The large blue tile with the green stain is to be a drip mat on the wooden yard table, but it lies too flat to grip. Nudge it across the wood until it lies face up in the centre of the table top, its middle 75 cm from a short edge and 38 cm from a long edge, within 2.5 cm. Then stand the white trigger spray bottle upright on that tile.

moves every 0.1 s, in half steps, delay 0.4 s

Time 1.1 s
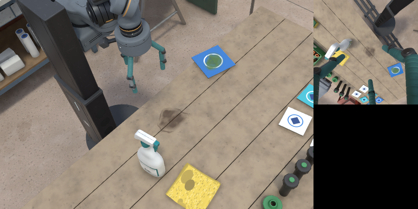C556 R469706420500600499430500572128e444628473

hold
B501500497
B502500489
B504500477
B506500466
B508500456
B510500447
B512501439
B513502433
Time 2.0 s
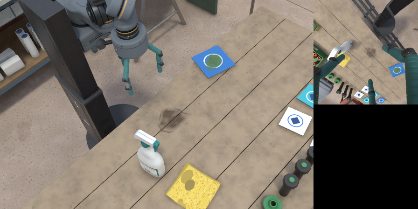C556 R465706416500600499435500576128e442628471

B514503428
B515504425
B515504423
B515505423
B514506424
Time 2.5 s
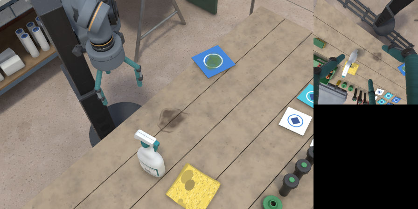C556 R445706407500600500455500589128e436628465

B512506427
B511506433
B510506440
B508506448
B506505457
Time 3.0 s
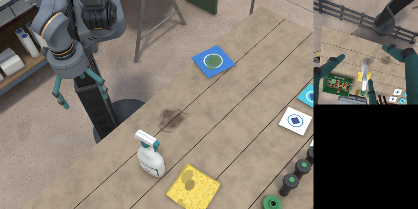C556 R418706404500600500483500598128e426628462

B504504467
B503503478
B502501489
hold
hold
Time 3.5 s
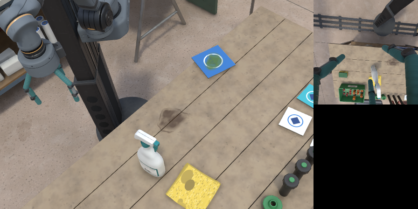C556 R399706408500600500501500600128e419628463

hold
hold
hold
R504502503
R521510518500502500500
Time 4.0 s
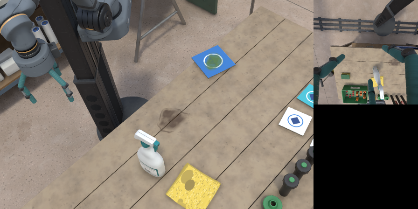C556 R398706408499600500503500600128e418628463

R543518534500504500500
R564524550500504500500
R575528562500504500500
R580532567500504500500
R577532566502504499500
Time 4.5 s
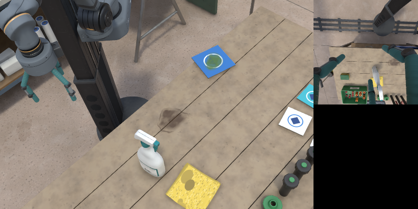C556 R401708410500600500504500600128e420627465

R577532566503504501500
R579534565503504501500
R579534565502504499500
R579532565502504499500
R577532566502504499500e540502551
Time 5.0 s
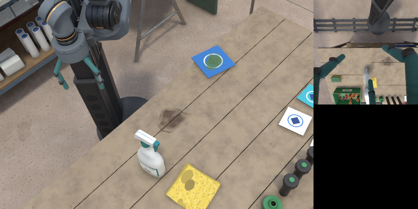C556 R421716428499600499508501600128e433624482

R579532565502504499500e550502548
R580532562502504499500e554500544
R578532563502504499500e553500542
R577532566502504499500e551498541
R577532566500504500500e547496539
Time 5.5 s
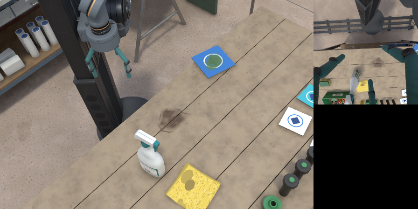C556 R443725446499600499512501599128e444625497

R579532565500504500500e545496535
R579532565500504500500e541498531
R579532565e534500527
R580532567501502497500e534504525
R580532567501504497500e535508524
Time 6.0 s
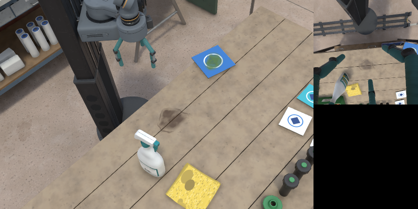C556 R464735464499600500517500599128e458624509

R579532565500504500500e537512524
R579532565500504500500e538516525
R579532565499504498500e539520527
R579532565e542520525
R579532565501502497500
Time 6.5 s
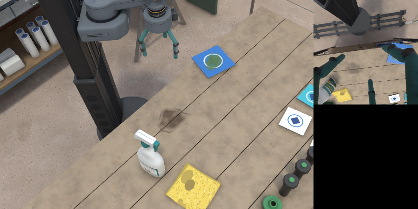C556 R486744482499600500521500598128e469625516

R581532564501504497500
R581532564501504497500
R579532565501504497500
R579534565
R578540563501502497500
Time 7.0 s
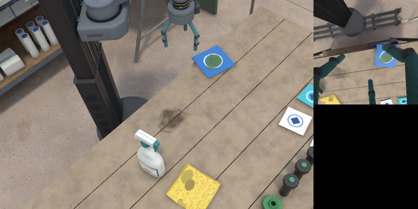C556 R509754502499600500525501597128e484632524

R577546561501504497500
R575552558501504497500
R569560554501502497500
R562568549
R557574545500500496500
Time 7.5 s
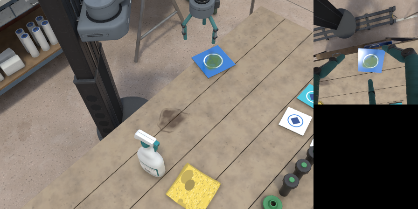C556 R530765520499600500529500596128e501642532

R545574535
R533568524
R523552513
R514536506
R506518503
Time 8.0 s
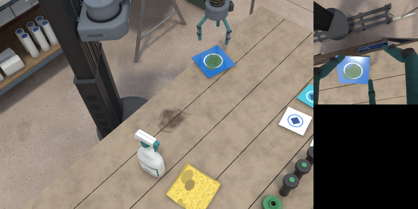C556 R546785533499600500531501595128e517660539

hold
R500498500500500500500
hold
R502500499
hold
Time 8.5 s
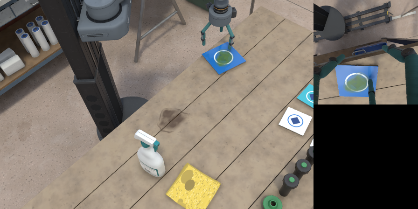C556 R549793535500600500531500595128e521668540

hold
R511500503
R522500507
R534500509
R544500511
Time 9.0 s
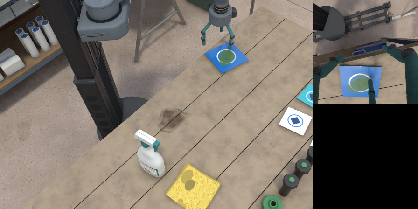C556 R549793535500600500531500595128e521668540

R548500514
R546502514
R538500512
R527500509
R513500504
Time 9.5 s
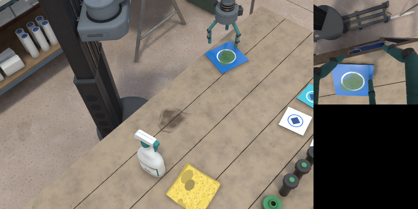C556 R559793538499600500531500595128e524672541

hold
hold
hold
R499512494
R498524488
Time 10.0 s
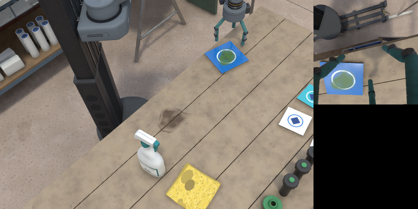C556 R565793540500600500531500595128e527675542

R497522481
R498514479
R494506476
R492500472
R491500457
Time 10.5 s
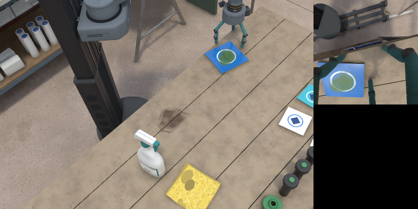C556 R565797537500600500531500595128e528677541

R491500444
R491500426
R488500416
R486500413e492504441
R487500414
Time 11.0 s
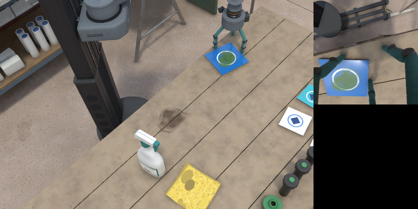C556 R563798529500600500531500595128e528677536

R487500414
R488500412
R488500412
R487500414
R487500414500500500500
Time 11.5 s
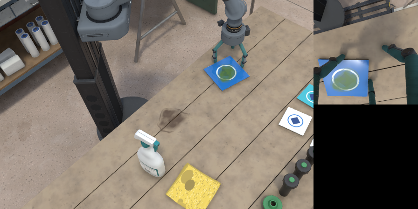C556 R560798507500600500530500595128e526677520

R487500414
R489500413
R489500413
R488500416
R488500416
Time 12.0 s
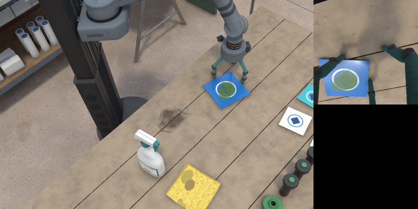C556 R556798483500600500530500595128e524678503

R487500414
R489500413
R489500413
R489500413
R487500414
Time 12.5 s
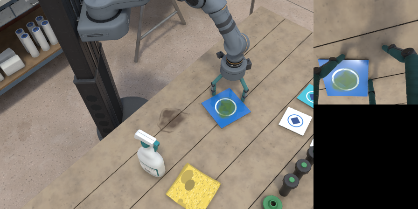C556 R553798457499600500531500595128e520682483

R488500416
R491500426
R493500438
R494500454
R496500466
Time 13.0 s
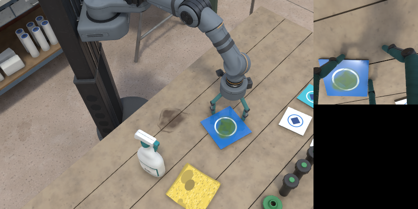C556 R550798434499600500531500595128e516689467

R498500479
R500500487
hold
hold
hold
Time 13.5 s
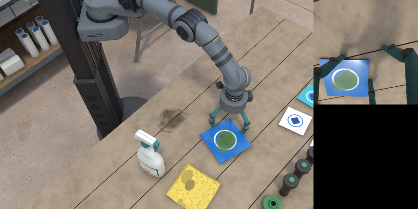C556 R548797422499600500531500595128e513694459

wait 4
R504488507500498500472
R505472513500500500500
R499450512502504499500
R488430502502510499500
R483414493503520496500
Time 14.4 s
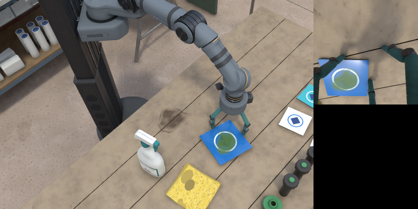C556 R548797422500600500531500595128e512694458

R477406490504528495500
R469408484504530495500e467438501
R462410479504532495500e461444502
R454414477504532495500
R448418473503532496500
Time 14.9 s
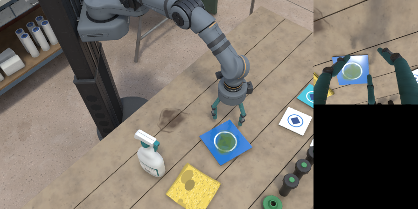C556 R545777422503600501543498590100e509676461

R444422470503532496500
R443424469503532496500
R440428468503532496500
R440430466502530495500
R440430466502530495500
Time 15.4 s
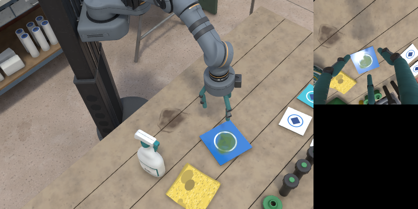C556 R533753415509600501568493573100e496660461

R437430465502530495500
R433434463502532495500
R431440462502532495500
R425452460500530496500
R421464456499530494500
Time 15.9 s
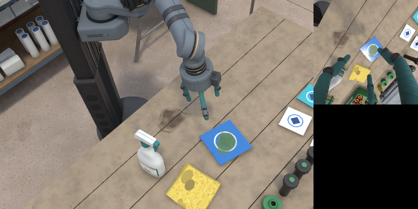C556 R516733406515599499586488549100e483649460

R414480452499532494500
R413490450497532495500
R412500451497532495500
R415504454498530496500
R422506457498530496500
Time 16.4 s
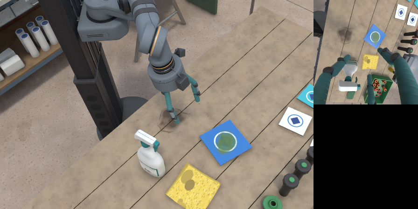C556 R494721394519598494596482521100e469645457

R435504462495526496500
R452502473496516497500
R469502484
R485502492
hold
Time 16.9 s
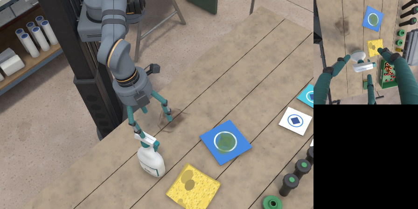C556 R472722382521597485597478493100e457646451

hold
hold
R498516496
R496534493500502500488
R501550493
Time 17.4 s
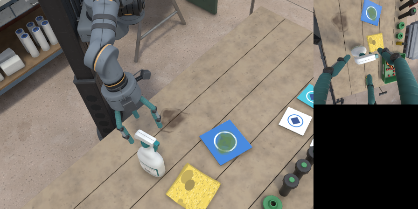C556 R468722379521597485597477491100e455646450

R504558495500502500472
R505548497
R504530498
R502512499
hold
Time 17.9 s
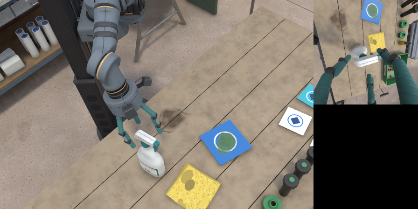C556 R468732378521597485597477490087e456650448

R500500500
R500500500500500500460
R500500500500500500460
R500500500500500500460
R500500500500500500460
R500500500500500500460
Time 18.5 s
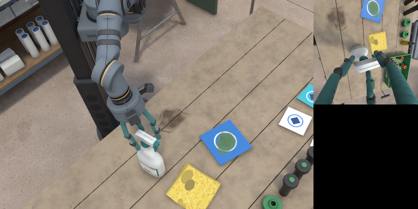C556 R469736378521597484597477490071e456652447

R500500500500500500468
hold
hold
hold
hold
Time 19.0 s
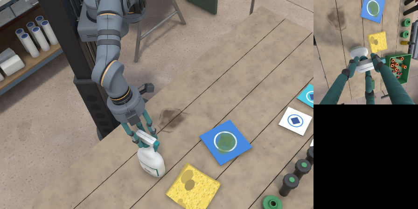C556 R469736378521597484597477490037e456652447

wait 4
R497500499
hold
hold
hold
R499486498
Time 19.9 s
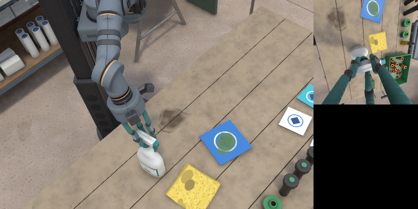C556 R469736378521597484597477490036e456652447

R497470499
R499450498
R500438500
R501440502
R501454502
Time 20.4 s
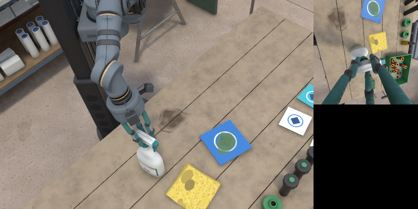C556 R468735378520597485597478490036e456652447

R500474500
hold
hold
hold
hold
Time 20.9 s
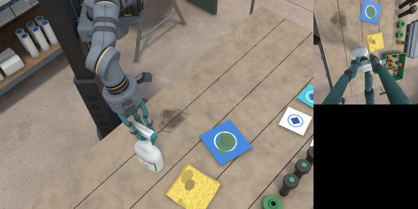C556 R468722378521597485597478490036e455647448

hold
R499494503
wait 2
R521494510
R542494516
R567494524
R577496527e546506523
R585496528e549504524
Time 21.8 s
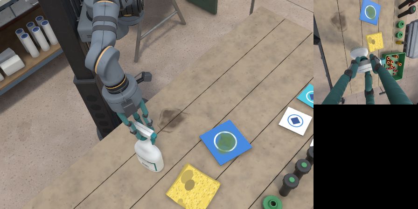C556 R470722378521597484597478490036e456647449

R587496529
R587494529
R590494530
R590494530
R588494531
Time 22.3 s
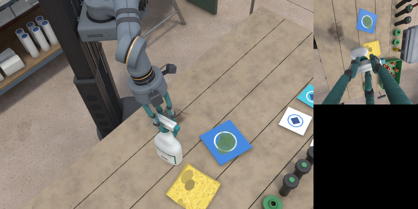C556 R489722384521597484597478490036e465647454

R587494529
R587494529
R587498529
R587502529
R576510526
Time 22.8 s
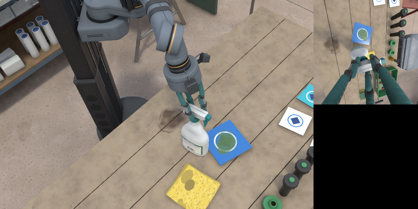C556 R514722392520597484597478490036e478648459

R562520520
R540526513
R521528510
R505522504
R499512503
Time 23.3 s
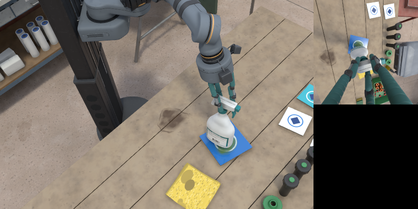C556 R537725400521597484597478490036e491652462

R498502501
hold
hold
R496494502
hold
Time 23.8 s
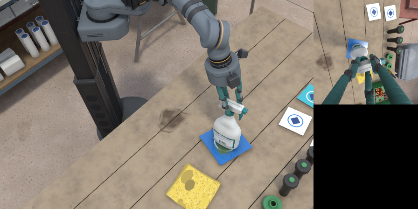C556 R542732401521596484597477490036e495656463

R498498501
R498502501
R498504501
R499504503
R499502503501500502500
R497504504
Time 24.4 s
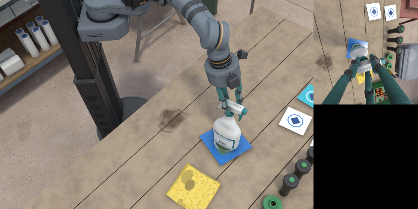C556 R542733401521596484597477490036e495656463

R496494502500500500500
hold
hold
R500494500
hold
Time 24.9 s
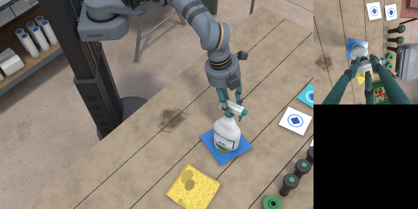C556 R541734401521596484597477490036e495657463

hold
R500498500500500500535
hold
R498500501
hold
hold
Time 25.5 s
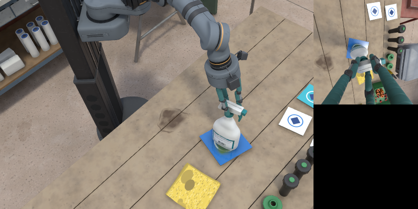C556 R541734401521597484597478490036e495657463

hold
hold
hold
R497490504500500500516
R494468505
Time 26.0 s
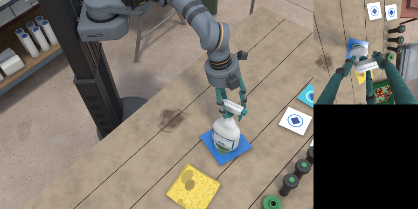C556 R541734401521597484597478490071e495657463

R488444511500500500531
R481428515
R472426524500500500532
R460432536
R454448546501500502524
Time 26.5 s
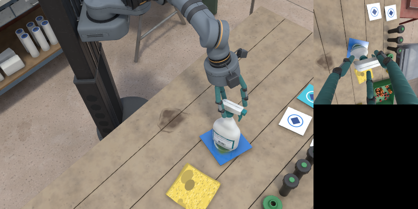C556 R541730402521597484597478490078e494655464

R451466548
R463484537
R481496516
R496502502
hold
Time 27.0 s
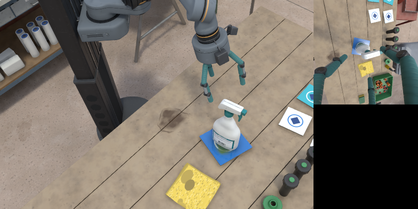C556 R532712409521596483597477490121e487643473

hold
hold
hold
hold
hold
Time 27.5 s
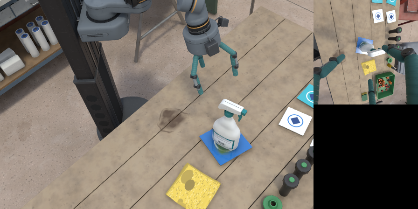C556 R527710414520597484597478490127e484639478

hold
hold
hold
hold
hold
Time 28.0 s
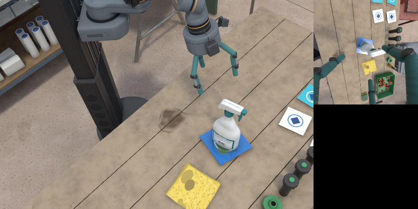C556 R527710414520597484597478490127e484639478

hold
hold
hold
hold
hold
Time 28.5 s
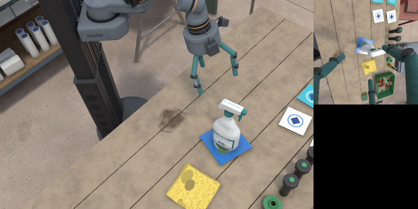C556 R527710414520597484597478490127e484639478

hold
